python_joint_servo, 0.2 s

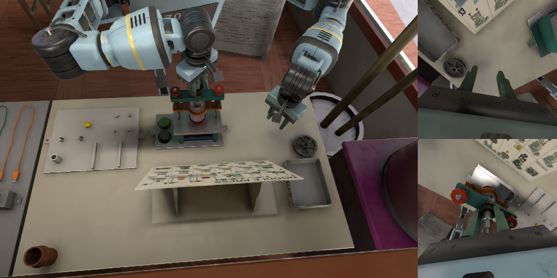R joints 125 22 -84 103 -78 97 -127, 440 -53 258, 0 0 -100, 48 -88 0, 29. L joints 118 33 -96 85 93 -86 -13, 565 183 143, 0 0 -100, -90 -43 0, 43. Torso joints 430. Base. Camera 883 -199 866, -40 18 -90, 33 94 4
right.servo_j([2.184, 0.388, -1.468, 1.799, -1.355, 1.700, -2.212])
right.gripper.move(0.029)
left.servo_j([2.055, 0.567, -1.684, 1.482, 1.631, -1.499, -0.219])
left.gripper.move(0.043)
torso.move(0.430)
base.move(0.000, 0.000, 0.000)

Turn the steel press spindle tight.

right.servo_j([2.211, 0.386, -1.503, 1.800, -1.341, 1.677, -1.735])
right.gripper.move(0.000)
left.servo_j([2.055, 0.567, -1.683, 1.481, 1.631, -1.499, -0.220])
